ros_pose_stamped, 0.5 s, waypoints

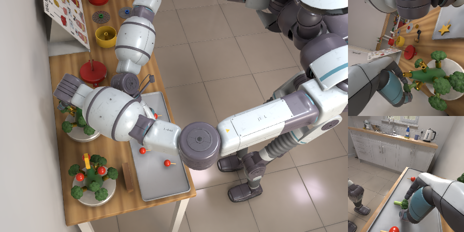R 577 -5 30, -36 -2 -93, -4 100 0, 21, tips 22 29 153, 23 85 155, 9 54 92. L 917 -139 154, 51 -10 -86, 40 91 13, 15, tips 22 -32 153, 23 -80 155, 9 -55 79. Base. Camera 788 673 1279, -20 -49 -85, -96 26 8
right_pose: {position: {x: 0.5770, y: -0.0049, z: 0.0305}, orientation: {x: 0.022, y: -0.983, z: 0.006, w: 0.184}}
right_gripper: {position: 0.0205}
right_thumb: {thumb_x: 0.0216, thumb_y: 0.0288, thumb_z: 0.1534}
right_index: {index_x: 0.0227, index_y: 0.0854, index_z: 0.1550}
right_middle: {middle_x: 0.0089, middle_y: 0.0541, middle_z: 0.0924}
left_pose: {position: {x: 0.9171, y: -0.1387, z: 0.1543}, orientation: {x: 0.213, y: 0.939, z: 0.008, w: 0.269}}
left_gripper: {position: 0.0149}
left_thumb: {thumb_x: 0.0220, thumb_y: -0.0323, thumb_z: 0.1530}
left_index: {index_x: 0.0231, index_y: -0.0801, index_z: 0.1548}
left_middle: {middle_x: 0.0091, middle_y: -0.0553, middle_z: 0.0793}
base: {forward: 0.0000, left: 0.0000, turn_left: 0.000}

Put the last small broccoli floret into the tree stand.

right_pose: {position: {x: 0.5759, y: -0.0054, z: 0.0283}, orientation: {x: 0.021, y: -0.983, z: 0.006, w: 0.184}}
right_gripper: {position: 0.0015}
right_thumb: {thumb_x: 0.0221, thumb_y: 0.0385, thumb_z: 0.1517}
right_index: {index_x: 0.0239, index_y: 0.0739, index_z: 0.1530}
right_middle: {middle_x: 0.0089, middle_y: 0.0536, middle_z: 0.0894}
left_pose: {position: {x: 0.9141, y: -0.1373, z: 0.1498}, orientation: {x: 0.213, y: 0.940, z: 0.008, w: 0.268}}
left_gripper: {position: 0.0001}
left_thumb: {thumb_x: 0.0226, thumb_y: -0.0417, thumb_z: 0.1511}
left_index: {index_x: 0.0241, index_y: -0.0713, index_z: 0.1528}
left_middle: {middle_x: 0.0091, middle_y: -0.0553, middle_z: 0.0792}
base: {forward: 0.0000, left: 0.0001, turn_left: 0.000}
